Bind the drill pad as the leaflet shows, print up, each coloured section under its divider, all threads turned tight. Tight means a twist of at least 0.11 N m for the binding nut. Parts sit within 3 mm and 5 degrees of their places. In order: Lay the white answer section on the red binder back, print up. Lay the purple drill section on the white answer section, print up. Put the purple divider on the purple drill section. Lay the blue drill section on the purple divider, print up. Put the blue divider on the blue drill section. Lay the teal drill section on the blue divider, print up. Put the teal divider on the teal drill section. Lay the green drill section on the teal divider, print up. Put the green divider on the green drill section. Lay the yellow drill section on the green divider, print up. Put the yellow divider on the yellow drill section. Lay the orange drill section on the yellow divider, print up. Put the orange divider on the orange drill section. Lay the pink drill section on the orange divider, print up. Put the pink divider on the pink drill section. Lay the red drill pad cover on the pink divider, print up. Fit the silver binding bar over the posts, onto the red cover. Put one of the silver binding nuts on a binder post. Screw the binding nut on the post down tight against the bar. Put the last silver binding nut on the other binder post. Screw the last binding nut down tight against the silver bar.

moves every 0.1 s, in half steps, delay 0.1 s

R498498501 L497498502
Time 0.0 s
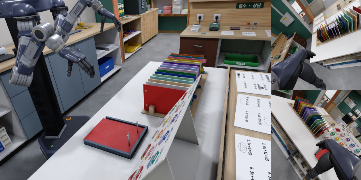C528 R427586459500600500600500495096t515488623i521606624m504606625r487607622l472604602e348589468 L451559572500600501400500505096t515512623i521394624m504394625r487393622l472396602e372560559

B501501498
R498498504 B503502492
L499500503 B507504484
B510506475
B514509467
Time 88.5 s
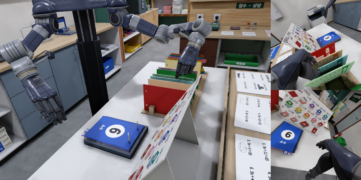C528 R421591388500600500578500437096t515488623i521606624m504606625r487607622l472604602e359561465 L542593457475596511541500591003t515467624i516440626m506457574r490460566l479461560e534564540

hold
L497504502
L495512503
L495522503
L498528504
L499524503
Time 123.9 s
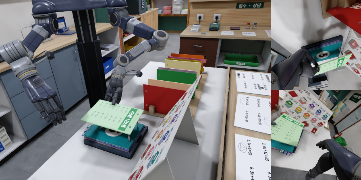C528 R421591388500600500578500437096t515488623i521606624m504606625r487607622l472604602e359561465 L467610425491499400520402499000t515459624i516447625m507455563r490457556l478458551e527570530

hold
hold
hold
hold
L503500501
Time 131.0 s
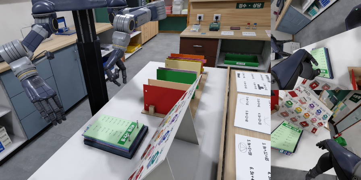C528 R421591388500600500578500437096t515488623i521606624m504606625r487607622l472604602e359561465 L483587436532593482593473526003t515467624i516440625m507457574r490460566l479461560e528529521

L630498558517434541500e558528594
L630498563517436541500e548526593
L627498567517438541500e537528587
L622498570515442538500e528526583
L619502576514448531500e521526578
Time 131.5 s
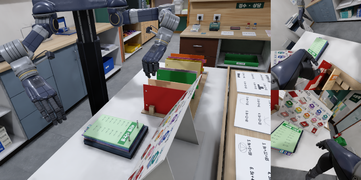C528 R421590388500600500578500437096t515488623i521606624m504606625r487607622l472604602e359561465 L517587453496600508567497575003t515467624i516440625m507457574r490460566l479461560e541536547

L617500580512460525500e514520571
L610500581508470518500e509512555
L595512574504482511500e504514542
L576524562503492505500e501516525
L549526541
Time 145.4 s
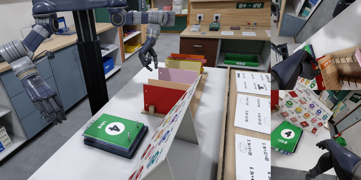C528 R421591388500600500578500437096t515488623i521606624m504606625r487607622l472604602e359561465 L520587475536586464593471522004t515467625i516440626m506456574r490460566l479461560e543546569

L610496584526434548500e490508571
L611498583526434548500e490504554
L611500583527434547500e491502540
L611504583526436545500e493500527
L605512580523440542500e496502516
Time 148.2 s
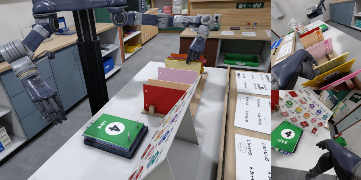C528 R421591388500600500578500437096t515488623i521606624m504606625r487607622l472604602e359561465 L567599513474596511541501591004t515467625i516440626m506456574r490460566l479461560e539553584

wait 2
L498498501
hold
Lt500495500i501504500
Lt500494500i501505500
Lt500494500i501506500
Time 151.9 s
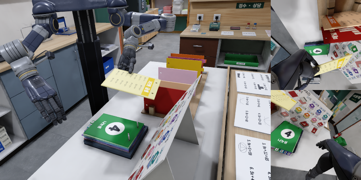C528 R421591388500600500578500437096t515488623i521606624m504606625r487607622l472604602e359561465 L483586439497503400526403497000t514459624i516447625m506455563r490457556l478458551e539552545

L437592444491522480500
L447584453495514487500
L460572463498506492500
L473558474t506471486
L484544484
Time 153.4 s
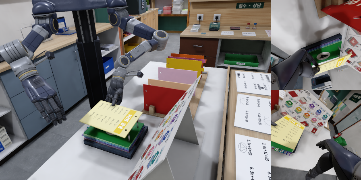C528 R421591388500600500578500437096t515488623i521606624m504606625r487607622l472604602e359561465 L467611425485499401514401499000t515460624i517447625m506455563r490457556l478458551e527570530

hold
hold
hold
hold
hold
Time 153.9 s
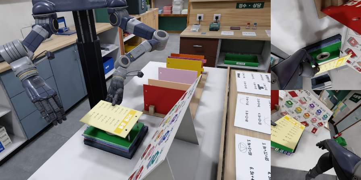C528 R421591388500600500578500437096t515488623i521606624m504606625r487607622l472604602e359561465 L468611425485499401514401499000t515460624i517447625m506455563r490457556l478458551e528569530

hold
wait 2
L499504503495496503500
L498512504491494505500
L498518504493494504500
L498518501497496502500
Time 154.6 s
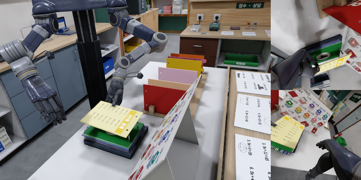C528 R421591388500600500578500437096t515488623i521606624m504606625r487607622l472604602e359561465 L468612426488495401516401503000t515460624i517447625m506455563r490457556l478458551e525576533

L498512501498498501500
L498508501
L501510502
L499514503
L499516503503500501500
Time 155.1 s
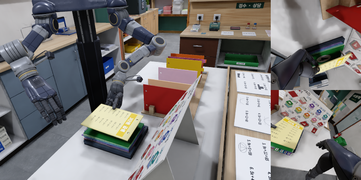C528 R421591388500600500578500437096t515488623i521606624m504606625r487607622l472604602e359561465 L468616425489494401517402504000t515460624i517447625m506455563r490457556l478458551e524579534

L499516503504500500500
L501516502504500500500
L501514502504500500500
L500510500504500500500
L498506501
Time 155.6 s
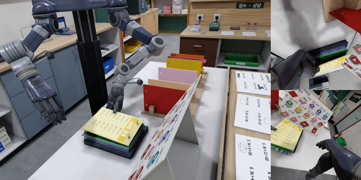C528 R421591388500600500578500437096t515488623i521606624m504606625r487607622l472604602e359561465 L468621425489498401517401500000t515460624i517448625m506455563r490457556l478458551e524578532

Lt507470485i506527485
hold
hold
hold
hold
Lt503484494i503514494
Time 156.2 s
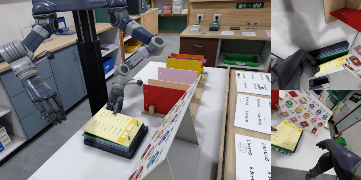C528 R421591388500600500578500437096t515488623i521606624m504606625r487607622l472604602e359561465 L468622425489499401517401499000t515460624i517448625m506455563r490457556l478458551e523578532

Lt500499500i500501500
L501500502t500502500i499499500
L501500502t500502500i499498500
Lt501503499i499496499
Lt501503500i499495500
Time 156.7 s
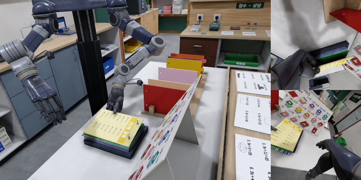C528 R421591388500600500578500437096t515488623i521606624m504606625r487607622l472604602e359561465 L468622425489499401517401499000t515464624i517447625m506455563r490457556l478458551e523578532

Li499494500
Lt500501500i498493501
L499504503i499492502
L500504507i498491502
L505506516i498490502
L509506527i498490502
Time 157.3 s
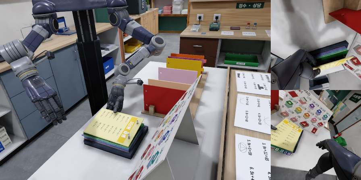C528 R421591388500600500578500437096t515488623i521606624m504606625r487607622l472604602e359561465 L468621426489499401517401499001t515466624i516445624m506455563r490457556l478458551e524578534

L513490534501500502500i498490502e515498529
L515460533502500503500e523478524
L522424529504496507500
L529392529509490511500i500503500m500500502r500501502l500501501
L538380538515484521500i501505499m500503504r501503503l501503503
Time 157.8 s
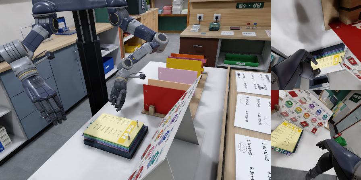C528 R421591388500600500578500437096t515488623i521606624m504606625r487607622l472604602e359561465 L473611434491502400521402497006t515466624i515435626m506455563r490457556l478458551e532569539

L553384550523476531500m500501507r500502506l500502504e546404535
L567406563529470541500t500501500m500500504r500501504l501501506e539418558
L579436572534464550500i500501500m500500503e530444578
L586464575536458553500m500500502r500500502l501500504
L587480577537456555500m500500502r500500502l500500502
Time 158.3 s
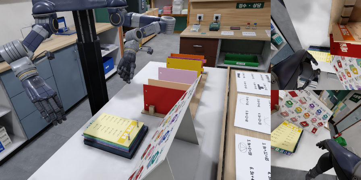C528 R421591388500600500578500437096t515488623i521606624m504606625r487607622l472604602e359561465 L491588449513528405556419484003t515467624i516439625m506457569r490460562l479460557e542550557

L589488576537454555500m500500502r500500502
L590492575536452553500m500500502r500500502l500500501e498498575
L591494576537450550500m500500502r500500502e495498566
L591492576536448549500m500500502r500500502e492496558
L591492576536446549500e492490553
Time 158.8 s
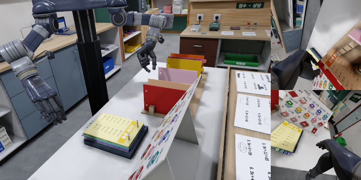C528 R421591388500600500578500437096t515488623i521606624m504606625r487607622l472604602e359561465 L516587471526567431592460496003t515467624i516440625m507457572r490460565l478461559e541550578

L591494576535444547500m500499502e492484549
L591494576534442545500e492484537
L591494576534440542500e491484533
L590498577536440541500e493480527
L591502579535440540500e497478515
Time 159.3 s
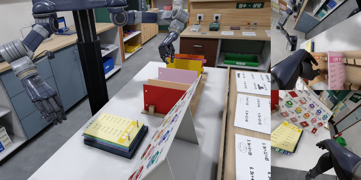C528 R421590388500600500578500437096t515488623i521606624m504606625r487607622l472604602e359561465 L541587493517594470591496540004t515467624i516440625m507456575r490460566l478460559e539546589

L590506577535440540500e500482507
L588510574534440538500e502486499
L580516569532446535500e502492492
L569518562527454530500e508494482
L551518547523464524500e507496480
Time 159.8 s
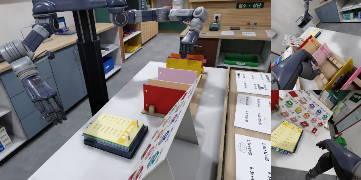C528 R421590388500600500578500437096t515488623i521606624m504606625r487607622l472604602e359561465 L564590514488599503557504582004t515467624i516440625m507456575r490460566l478460559e539543589

L535514533516474516500e504500484
L518508519510484508500
L506506510505492504500
L500502504
hold
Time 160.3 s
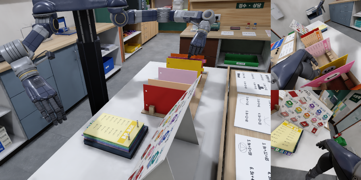C528 R421591388500600500578500437096t515488623i521606624m504606625r487607622l472604602e359561465 L571593520475596511541501591004t515467624i516440625m507456575r490460566l478460559e540543587

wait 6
L496498500
hold
hold
hold
L497504502
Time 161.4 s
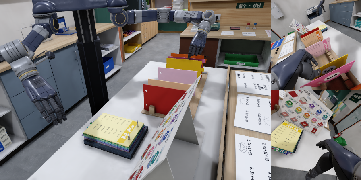C528 R421591388500600500578500437096t515488623i521606624m504606625r487607622l472604602e359561465 L571594520475596511541500591004t515467624i516440625m507456575r490460566l478460559e540543587

L495512503
L495522503
L496526500
L497522499
L498516501
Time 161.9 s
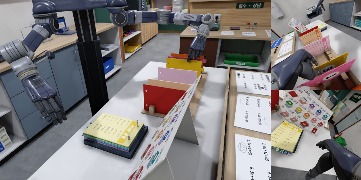C528 R421591388500600500578500437096t515488623i521606624m504606625r487607622l472604602e359561465 L570599520475596511541500591004t515467624i516440625m507456575r490460566l478460559e539546587

L497508502
hold
hold
hold
Lt500496500i500504500
hold
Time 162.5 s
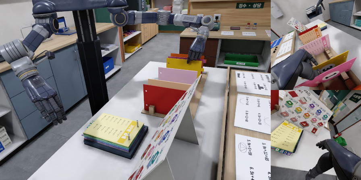C528 R421591388500600500578500437096t515488623i521606624m504606625r487607622l472604602e359561465 L570600520475596511541500591003t515466624i516440625m507456575r490460566l478460559e539547587

Lt500496500i501504500
Lt500496500i501504500
Lt500496500i501504500
Lt500496500i500504500
Li500502500
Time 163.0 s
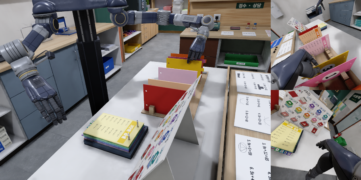C528 R421591388500600500578500437096t515488623i521606624m504606625r487607622l472604602e359561465 L570600520475596511541500591000t515461625i517446626m507456575r490460566l478460559e539547587

Lt501493497i501508497m500500499r500500499l501500499
Lt502485494i503516493m500500497r500500497l501500497
Lt502478490i504522489
L498496501i503520490m500500497r500500497
L498494501i503520490m500500497r500500497l500500498
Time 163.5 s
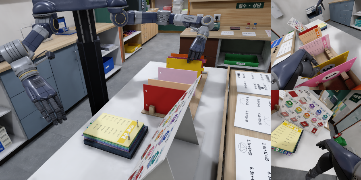C528 R421591388500600500578500437096t515488623i521606624m504606625r487607622l472604602e359561465 L570600520475596511541500591000t516459624i517448625m507456572r490460563l479460557e539547587

L497484502m500500497l500500498
L497470502m500500497r500500497l500500498
L496454500m500500497l500499498e503472498
L494436497501500502500m500500497r500499497l500499498e502462496
L487420489e504460495
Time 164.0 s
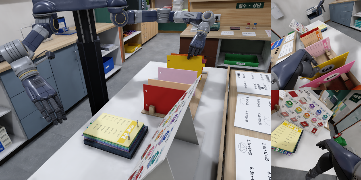C528 R421591388500600500578500437096t515488623i521606624m504606625r487607622l472604602e359561465 L570591520475596511541500591000t515459624i517448625m507456567r490460559l478459553e540542588

L477410476499502498500m500500497r500499498l500499498e504456491
L466406462497506495500
L453404448494512490500
L440404438489522481500t504479491m500499498r500499499e502452480
L430406428485532474500e498448478
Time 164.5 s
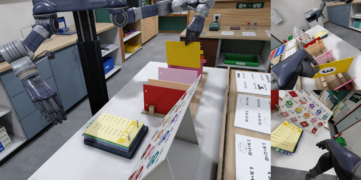C528 R421590388500600500578500437096t515488623i521606624m504606625r487607622l472604602e359561465 L560566508484598509549501587000t514459624i517448625m507456563r490459557l478459552e540530585

L421410421478540467500e501456469
L417420419474548460500r499499499e504476463
L416432420471554454500e509498453
L415446422470556453500e512510442
L415460427470556453500e511514440
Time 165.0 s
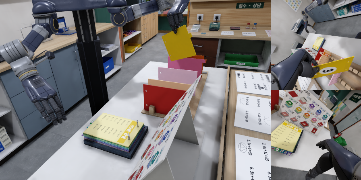C528 R421591388500600500578500437096t515488623i521606624m504606625r487607622l472604602e359561465 L540546485521596483582492556000t514459624i517448625m507455562r490457556l478458551e541524575

L415474427470556453500e510520434
L415486427472556452500
L415496430473554453500
L414500432473554453500e498514434
L412502433472554452500e496522430
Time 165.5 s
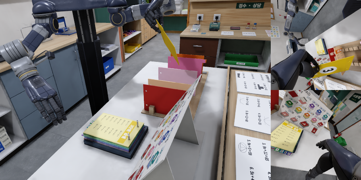C528 R421591388500600500578500437096t515488623i521606624m504606625r487607622l472604602e359561465 L518542463540572443591461515000t514459624i517448625m507455562r490457556l478458551e542528558

L412504433473554451500e492512431
L413508435474554452500e488502435
L412516438474554452500e485502439
L412528438474554452500e483508440
L413548440475552454500e481518439
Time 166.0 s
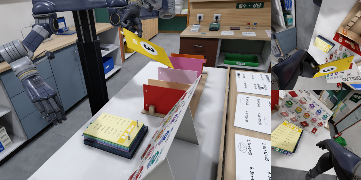C528 R421591388500600500578500437096t515488623i521606624m504606625r487607622l472604602e359561465 L494545444527537411565424489000t514459624i517448625m507455562r490457556l478458551e538529541

L416570440475550454500e480528442
L423590443476548456500e481542448
L431608450479544461500e479548452
L444618461483536468500
L459620470489526477500
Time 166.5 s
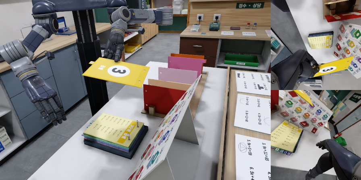C528 R421591388500600500578500437096t515488623i521606624m504606625r487607622l472604602e359561465 L472569428496512401525404487000t514459624i517448625m507455562r490457556l478458551e533540527

L473620481494516485500
L485620490496508493500
L496614498498502497500
L501602502
L504582502
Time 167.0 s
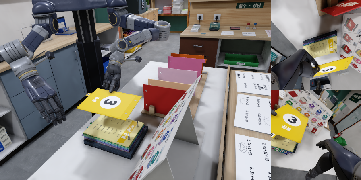C528 R421591388500600500578500437096t515488623i521606624m504606625r487607622l472604602e359561465 L467599425488508401516402490000t514459624i517448625m507455562r490457556l478458551e529558525

L502560503t505479491
L502538503
L502520503
hold
hold
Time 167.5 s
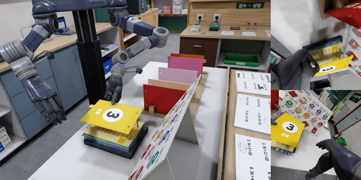C528 R421591388500600500578500437096t515488623i521606624m504606625r487607622l472604602e359561465 L468608425489509401517402489000t515459624i517448625m507455562r490457556l478458551e528564527

hold
hold
hold
L501500502
hold
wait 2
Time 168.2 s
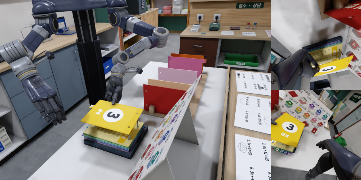C528 R421591388500600500578500437096t515488623i521606624m504606625r487607622l472604602e359561465 L468609425489509401517402489000t515459624i517448625m507455562r490457556l478458551e528564527

hold
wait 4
L499502503498502501500
L499508503497502502500
L501516502496502505500
L501522502494504506500
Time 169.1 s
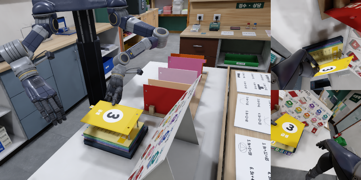C528 R421591388500600500578500437096t515488623i521606624m504606625r487607622l472604602e359561465 L468611425487507401519402491000t515459624i517448625m507455562r490457556l478458551e528566528

L499522503
L499520503
L499514503498500501500
L499508503
L499506503500500500500
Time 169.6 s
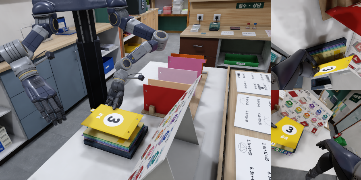C528 R421591388500600500578500437096t515488623i521606624m504606625r487607622l472604602e359561465 L468615425486504401520402493000t515459624i517448625m507455562r490457556l478458551e527570530

L499510503
L499514503503500501500
L498514501
L500512500503500501500
L501512502504500502500
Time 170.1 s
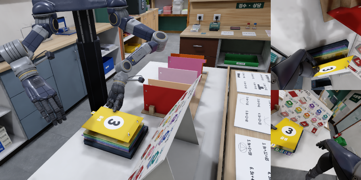C528 R421591388500600500578500437096t515488623i521606624m504606625r487607622l472604602e359561465 L468619425486506401521403491000t515459624i517448625m507455562r490457556l478458551e526571529

L501508502503500501500
L499504503503500501500
hold
hold
hold
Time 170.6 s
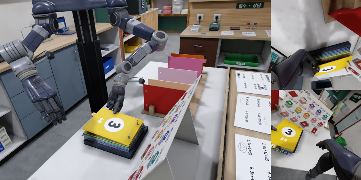C528 R421591388500600500578500437096t515488623i521606624m504606625r487607622l472604602e359561465 L468621425486509401522403488000t515459624i517448625m507455562r490457556l478458551e526570529

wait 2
L498498501505500497500t503489496i502510496
L498498501510500494500t499500500i500501500
L498498501517500493500t500502500i500499500
L500498504520500491500t500503500i499498500
L504496511517500493500t501503500i500497500
